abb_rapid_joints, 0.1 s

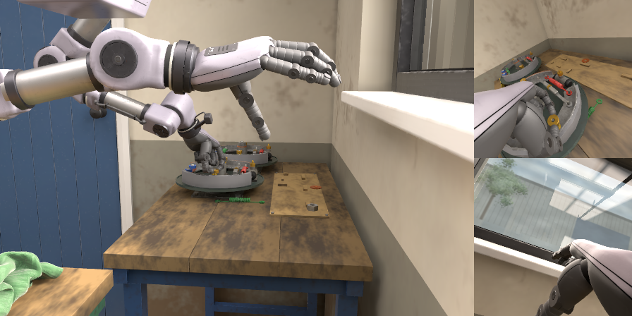R joints -37 8 140 6 -20 19, 381 -256 310, 70 26 -67, 71 -17 68, 96, tips 15 -12 123, 26 105 124, 5 106 125, -16 106 122, -40 102 103. L joints -50 2 119 -36 -51 97, 176 349 73, 22 -13 -97, -31 -95 6, 7, tips 15 -30 108, 22 -60 109, 5 -44 66, -12 -41 59, -27 -39 53. Torso joints 618. Base. Camera 367 -834 346, -11 98 -19, 99 11 0
T_ROB_R: MoveAbsJ [-37.2,8.2,140.3,5.8,-19.8,18.8], vmax, fine, tool0;
T_ROB_R: g_MoveTo 96.0;
T_ROB_R: Set_thumb [15.0,-12.1,123.1];
T_ROB_R: Set_index [25.9,105.4,124.4];
T_ROB_R: Set_middle [5.0,106.3,125.3];
T_ROB_R: Set_ring [-16.1,106.2,121.7];
T_ROB_R: Set_little [-39.7,102.0,103.2];
T_ROB_L: MoveAbsJ [-50.0,1.7,118.6,-36.0,-51.3,97.5], vmax, fine, tool0;
T_ROB_L: g_MoveTo 7.2;
T_ROB_L: Set_thumb [15.5,-29.5,108.5];
T_ROB_L: Set_index [22.0,-59.5,109.2];
T_ROB_L: Set_middle [5.0,-43.9,65.7];
T_ROB_L: Set_ring [-11.6,-41.3,58.9];
T_ROB_L: Set_little [-27.4,-38.8,53.1];
Set_torso [617.6];
Set_base [0.0,0.0,0.0];

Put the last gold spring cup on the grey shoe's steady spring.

T_ROB_R: MoveAbsJ [-37.2,8.3,140.3,5.8,-19.8,18.9], vmax, fine, tool0;
T_ROB_L: MoveAbsJ [-49.9,1.6,118.6,-36.0,-51.4,97.4], vmax, fine, tool0;
T_ROB_L: g_MoveTo 5.2;
T_ROB_L: Set_thumb [15.5,-30.5,108.5];
T_ROB_L: Set_index [22.0,-58.5,109.2];
T_ROB_L: Set_middle [5.0,-43.9,65.2];
T_ROB_L: Set_ring [-11.7,-41.5,58.5];
T_ROB_L: Set_little [-27.7,-39.3,52.6];
Set_base [0.0,0.1,0.0];
